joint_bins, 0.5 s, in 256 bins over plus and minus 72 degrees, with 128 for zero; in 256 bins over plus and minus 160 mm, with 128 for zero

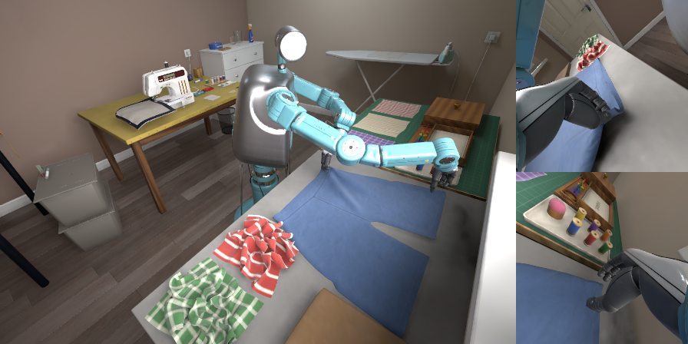R joints 74 38 -32 45 70 -69 -43, 683 -414 826, 1 -2 -100, 85 52 0, 48, tips 15 16 124, 21 79 126, 4 79 126. L joints 82 -20 -86 74 91 -60 -36, 292 -262 831, -4 -6 -100, 54 84 -8, 0, tips 16 -42 123, 21 -55 126, 5 -51 124. Torso joints 203. Base. Camera 60 -1164 1461, -7 81 -58, 100 3 -7

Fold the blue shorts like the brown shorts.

126 125 129 123 128 132 124 160 128 126 128 128 130 128 128 130 128 128 128 128 128 128 128 128 0 128 128 128 128 128 128 128 128 128 128 128 128 128
